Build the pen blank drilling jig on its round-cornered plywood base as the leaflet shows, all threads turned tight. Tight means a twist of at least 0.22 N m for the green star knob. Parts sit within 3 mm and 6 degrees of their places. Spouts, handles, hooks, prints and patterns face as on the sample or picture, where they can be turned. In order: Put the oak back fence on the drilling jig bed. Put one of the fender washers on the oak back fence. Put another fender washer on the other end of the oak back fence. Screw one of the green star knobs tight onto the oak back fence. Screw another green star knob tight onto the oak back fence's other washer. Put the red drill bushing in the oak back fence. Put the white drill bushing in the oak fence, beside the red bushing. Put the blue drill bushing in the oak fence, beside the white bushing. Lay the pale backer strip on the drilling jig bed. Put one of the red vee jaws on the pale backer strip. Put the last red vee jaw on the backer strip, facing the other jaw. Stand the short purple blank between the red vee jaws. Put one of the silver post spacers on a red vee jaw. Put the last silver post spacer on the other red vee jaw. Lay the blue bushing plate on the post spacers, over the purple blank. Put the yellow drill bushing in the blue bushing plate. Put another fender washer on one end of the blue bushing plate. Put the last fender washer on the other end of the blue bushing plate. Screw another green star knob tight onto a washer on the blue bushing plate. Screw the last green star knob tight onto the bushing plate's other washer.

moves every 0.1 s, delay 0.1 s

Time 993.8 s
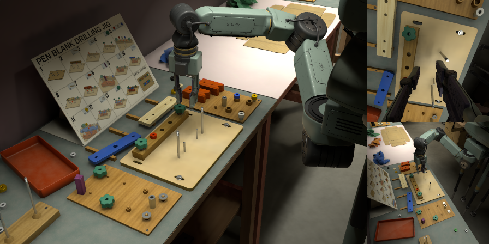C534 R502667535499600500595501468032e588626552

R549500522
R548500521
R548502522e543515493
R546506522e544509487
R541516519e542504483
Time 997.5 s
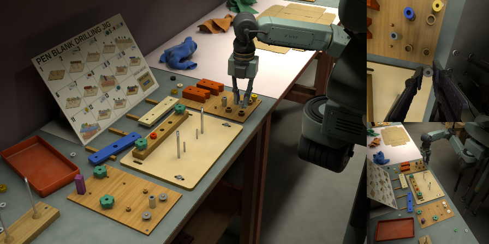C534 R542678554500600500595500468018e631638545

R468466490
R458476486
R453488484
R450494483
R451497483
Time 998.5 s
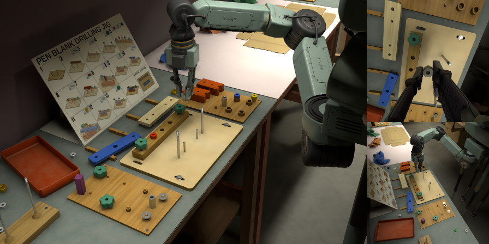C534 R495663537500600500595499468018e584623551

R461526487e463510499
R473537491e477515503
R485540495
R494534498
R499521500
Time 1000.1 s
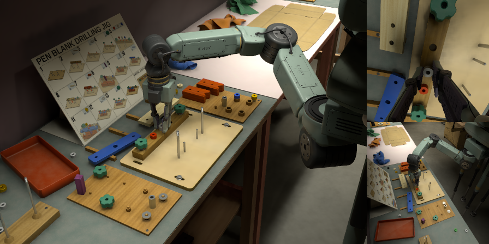C534 R480688531500600500595500468018e567634554

R500501500
R500501500
hold
R500501500500500500514
hold
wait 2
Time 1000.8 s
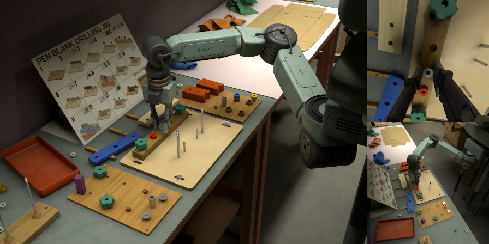C534 R480689531500600500595500468025e567634554

hold
hold
R500498500
R502490501
R505481504
R517479514
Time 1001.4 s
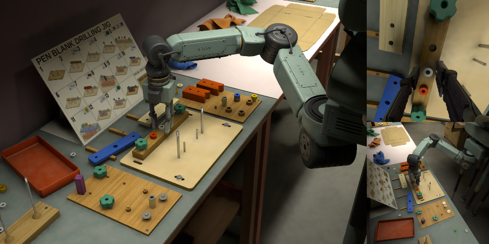C534 R480687532500600500595500468033e567634553

R529481524
R537487531
R539494533e540504504
R540498533e540507503
R540499532e539507501
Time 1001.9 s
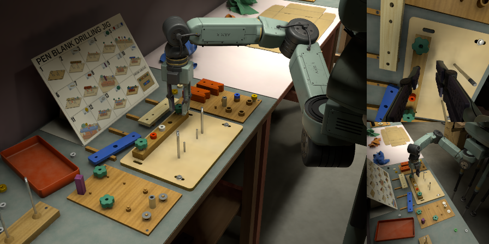C534 R495679544499600500595501468033e584632555

R540499532
R540499533
R540499533
R540499533
R540499533
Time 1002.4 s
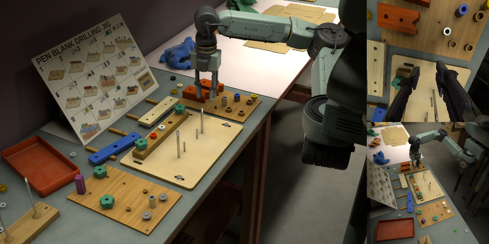C534 R517678562499600500595500468033e605635554

R539499532
R539501532
R535504529
R526508521e516503494
R517510513e511495493
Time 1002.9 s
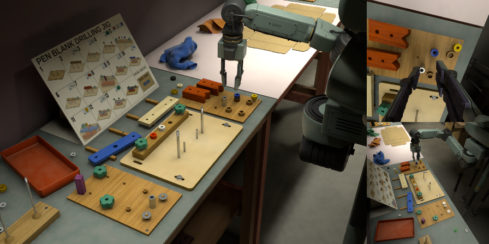C534 R538678580499600500595500468033e620639550

R508507507e506493495
R502502502
hold
hold
R500508500
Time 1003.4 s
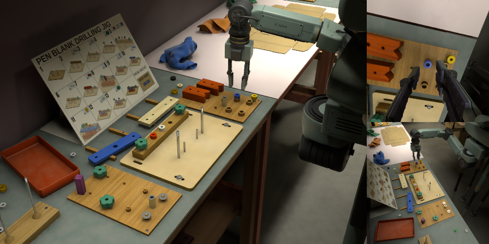C534 R542681584500600500595500468033e624637548

R500516500
R500520500
R500520500
R500516500
R500511500
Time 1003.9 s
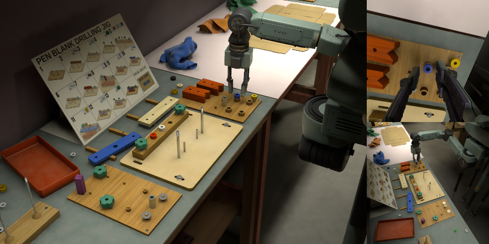C534 R542689584500600500595500468033e625641549

R499505500
hold
hold
hold
R500500500500500500467
hold
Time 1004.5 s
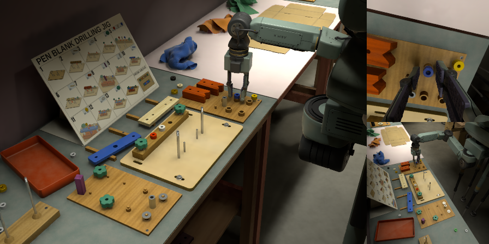C534 R542692584500600500595500468033e625642549

hold
hold
hold
hold
hold
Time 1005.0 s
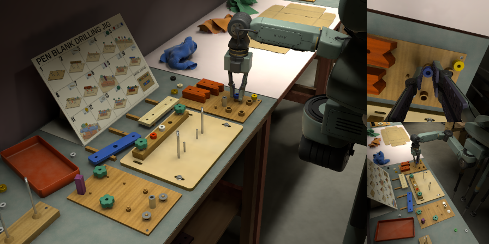C534 R542692584500600500595500468019e625642549

hold
R500494500
R500483499
R493473494
R481468486
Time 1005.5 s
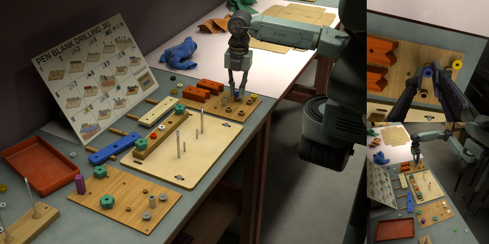C534 R542688583500600500595500468018e624640549

R469471479
R460481472
R456491468
R455496467
R454497466
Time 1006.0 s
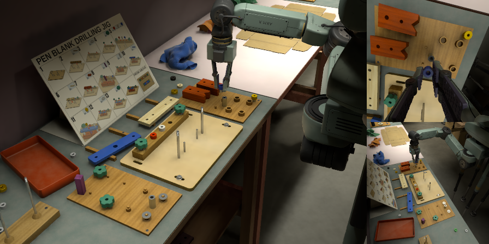C534 R525676571500600500595500468018e612631551

R455498467
R454498466e459495504
R454498467e457496502
R455502468e457497500
R458508469e459501500
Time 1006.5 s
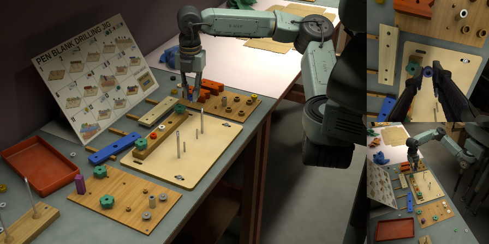C534 R500675553501600500595499468018e589627553

R467515475e468503500
R480520486e482506501
R491517494e493507502
R498509499
hold
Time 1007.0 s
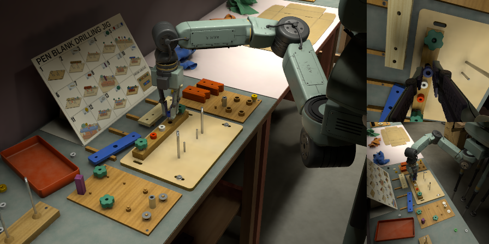C534 R486683542500600500595500468018e575629553

hold
hold
R500504500
R500508500
R500509500
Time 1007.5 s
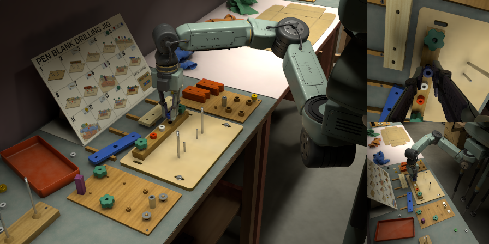C534 R486684542500600500595500468018e575630553

R500508500
R500508500
R500508500
hold
hold
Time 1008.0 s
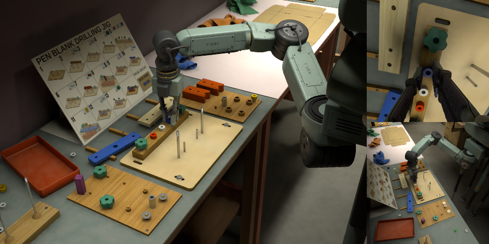C534 R486689542500600500595500468018e575632554

R500501500500500500540
hold
hold
hold
hold
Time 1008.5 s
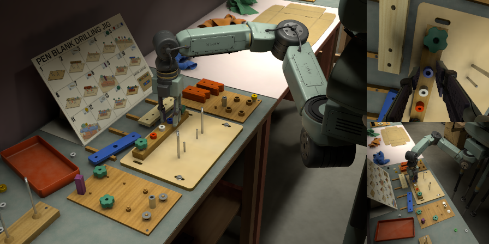C534 R486689542500600500595500468036e575632554

hold
hold
hold
R500498501
R499489502500501500500
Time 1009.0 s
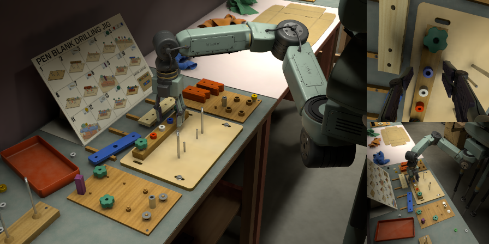C534 R486689542500600500595500468058e575632554

R497480505500502500500
R490476517500505500500
R482479531500509500500
R478489540500512500500
R477500540501513500500
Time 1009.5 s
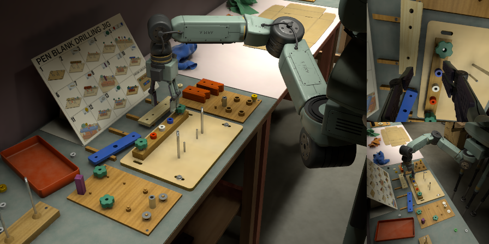C534 R480679551500600500591500459058e571629552

R483510529501510500500
R490515517501506500500
R497512507
hold
hold
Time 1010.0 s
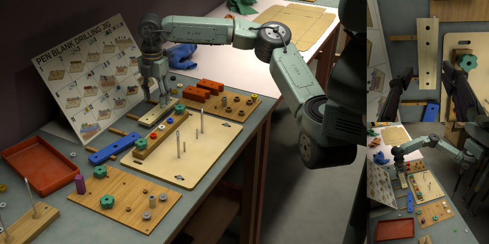C534 R474683562500600500585500448058e563632551

hold
R499507500
R500515500
R500520500
R500520500
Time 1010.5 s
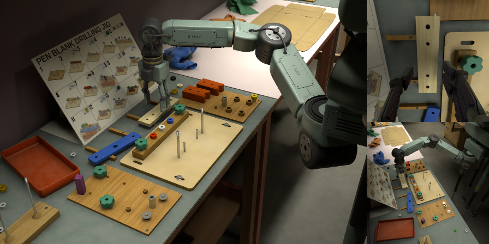C534 R474687562500600500585500448058e563633552

R500516500
R500511500
R500505500
R500501500
hold
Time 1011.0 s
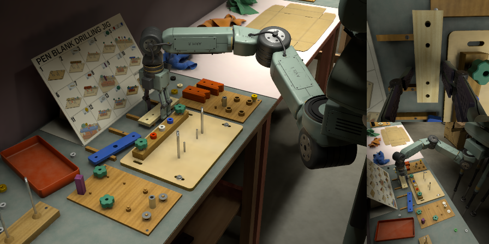C534 R474694562500600500585500448058e564636553

hold
R500500500500500500460
R500500500500500500460
R500500500500500500460
R500500500500500500460
R500500500500500500490
R500500500500500500490
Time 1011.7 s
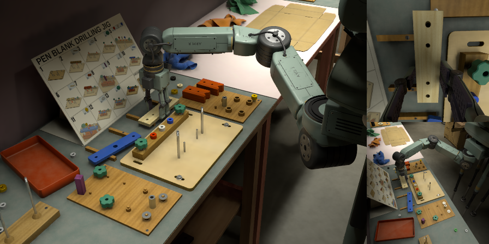C534 R474694562500600500585500448046e564636553

R500500500500500500490
hold
R500494500
R500484499
R503472495
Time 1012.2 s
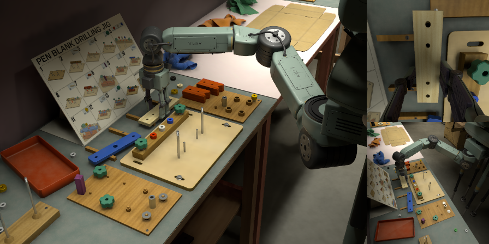C534 R474693562500600500585500448046e564636553

R507462487
R513462477
R519468466e518485498
R523475458499499500500e520497503
R525481455e519499503
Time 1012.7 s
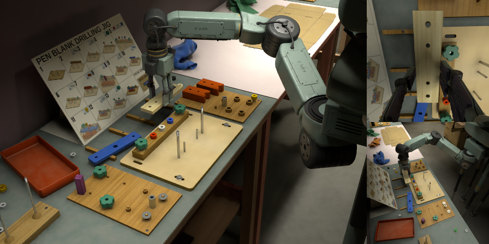C534 R479675553500600501585501448046e569627551

R526485454499499499500e519493499
R527485453e518488496
R526487453499499499500
R525490455
R521496462e509497499
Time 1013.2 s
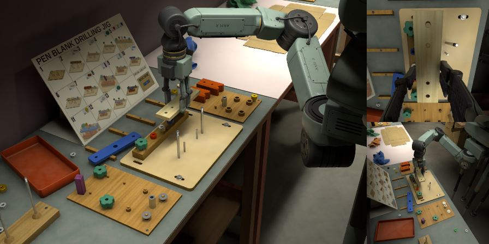C534 R493667528499600501586501450046e579622550

R515505473e501511506
R508508486e497516508
R503505494
hold
hold
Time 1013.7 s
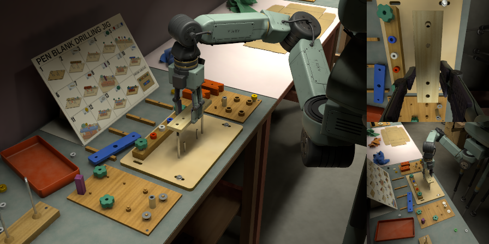C534 R500667516500600500586500450046e581625552

hold
R500505500
R500509500
R500509500
R500507500
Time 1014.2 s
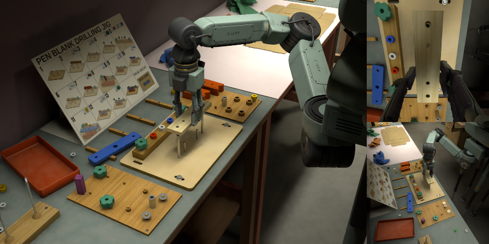C534 R500670516500600500586500450046e581626552

R500507500
R500508500
R500508500
R500507500
hold
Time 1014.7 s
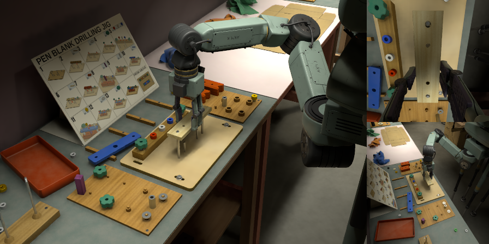C534 R500674516500600500586500450046e581627553

hold
hold
R500509500
R500518500
R500522500
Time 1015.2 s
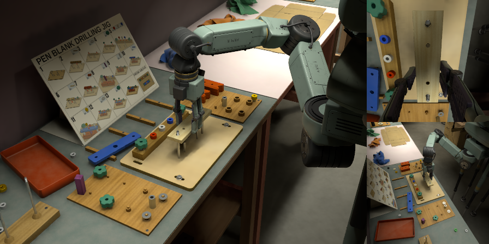C534 R500677516500600500586500450046e581628553

R501520500
R500517500e500509504
R500515500e499509504
R500517500e498509503
R500520500
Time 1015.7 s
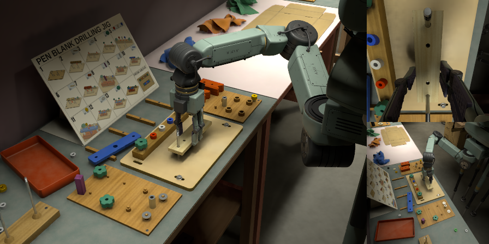C534 R500687516500600500586500450046e581633555

R500518500
R500512500
R500506500
R500502500
hold
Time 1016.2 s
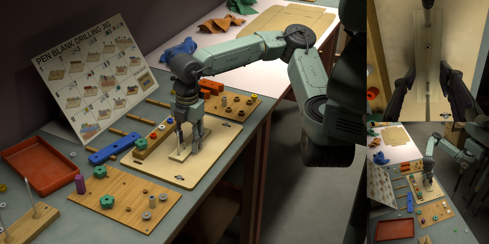C534 R500694516500600500586500450046e581636556

hold
R500501500500500500513
hold
hold
hold
hold
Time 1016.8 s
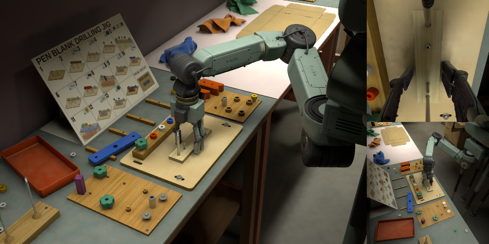C534 R500694516500600500586500450059e581636556

hold
R500493500
R500481500
R500467501500499500500
R501456503500498500500
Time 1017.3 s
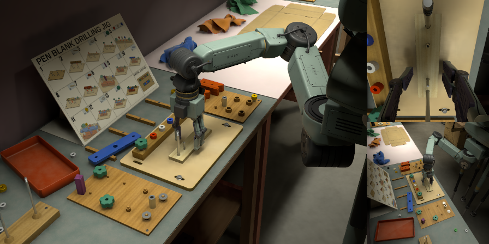C534 R500689516500600500587500450059e581634556

R502451511500493500500e504487495
R505456524500485500500e506497499
R507469538500476500500
R509484549500469499500
R510497555500465499500e517511504
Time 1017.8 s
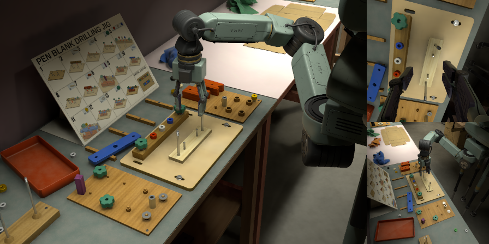C534 R503667528499600500597501475059e585630554

R510504556500464500500e521502500
R511506556501464500500e519502499
R511507556501464500500e516502499
R510508557501463500500e511503500
R510507557501464501500e507507502
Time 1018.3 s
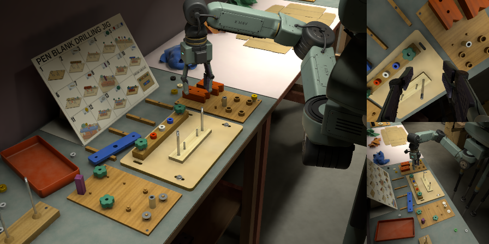C534 R508669558500600499591500541059e594634555

R510511554500466501500e504504501
R510517553501466500500e502506502
R508520541502473500500
R505522524501484500500
R502518512501493500500
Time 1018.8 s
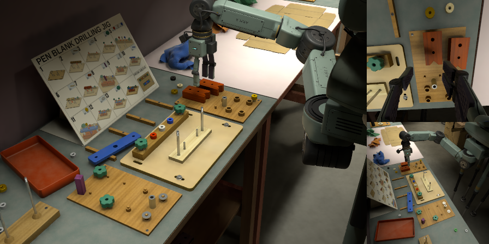C534 R512677583500600499555501584059e595638557

R500509505
R500503501
R500501500500500500500
hold
hold
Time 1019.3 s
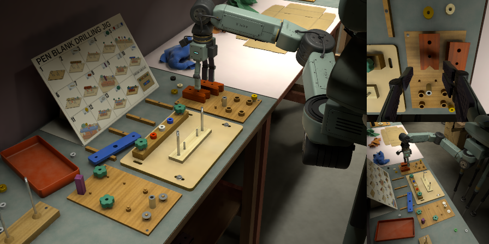C534 R513680585500600500551500586059e596641557

R493500505500499500496
R487501511
R486510512500499500500
R489519509500499500500
R494524504501499500500
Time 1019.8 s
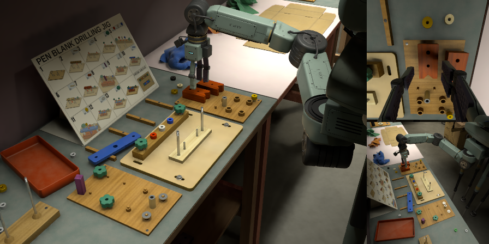C534 R508683589500600499550501587055e591642558

R498524501
R500519500
R500513500
R500506500
hold
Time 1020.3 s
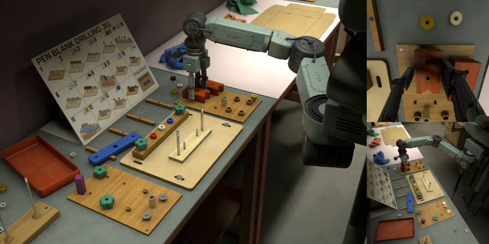C534 R507693590500600500549500587055e590647559

hold
R500500500500500500460
R500500500500500500460
R500500500500500500460
R500500500500500500460
R500500500500500500490
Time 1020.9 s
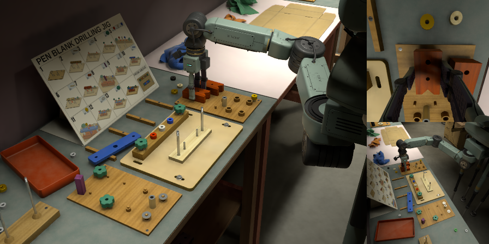C534 R507693590500600500550500587046e590647559

R500500500500500500490
R500498500500500500490
R500490499
R500479497500502500500
R500470488500509500500
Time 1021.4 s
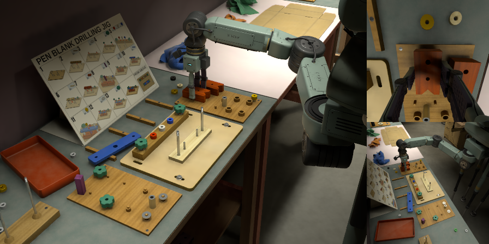C534 R507692590500600500550500587046e590646559

R500464476500518500500
R501467464500526500500
R500473457499532500500
R500477453499535500500
R500480451499536500500
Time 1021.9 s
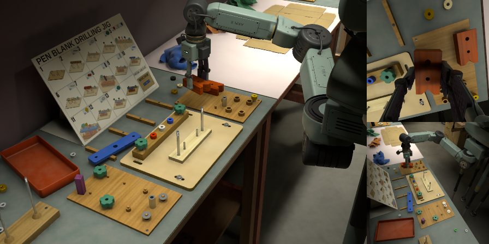C534 R507675575499600501578500562046e593635556

R500481450499536500500
R500481450499537500500e503477489
R500481450499537500500e499486493
R500483451499536500500e497488494
R500488450499536500500e495491496
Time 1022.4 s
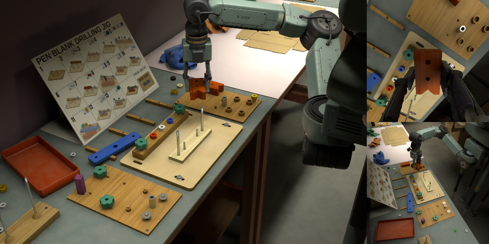C534 R507665549499600501600501499046e596624551

R500495453499535500500e493497499
R500506468499524500500e493508505
R500514484499512500500e496510506
R500512494
R500504498499501500500
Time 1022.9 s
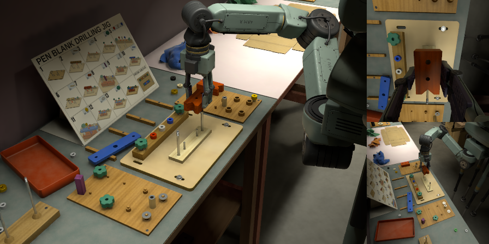C534 R508664529500600501587501451046e593623551

hold
hold
R499504500
R499508500
R500509500
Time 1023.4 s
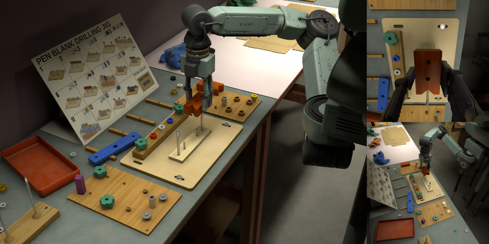C534 R508666529500600500587500450046e593624551

R500507500
R500507500
R500508500
R500508500
R500507500
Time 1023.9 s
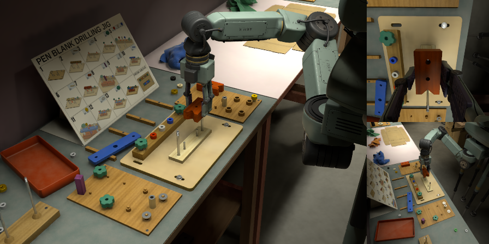C534 R508671529500600500587500450046e594626552

hold
hold
hold
R500510500
R500520500
